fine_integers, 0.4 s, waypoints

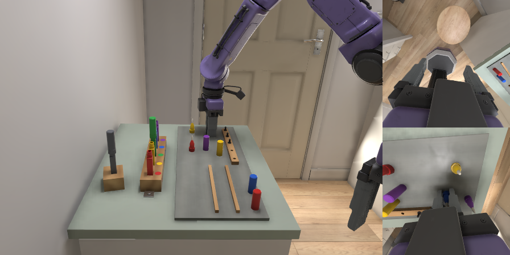R 262 -620 22, 0 0 -100, -45 -90 0, 17. L 475 -7 165, 0 0 -100, 0 -100 0, 94. Camera 834 57 421, -54 -74 -40, -82 58 3
26230,-62047,2220,30550,-7174,-30,1685,47478,-679,16507,31415,2,-1,9400

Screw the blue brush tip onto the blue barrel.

29663,-61725,6288,30919,-5418,-26,42,47473,-674,16505,31415,0,-1,9400
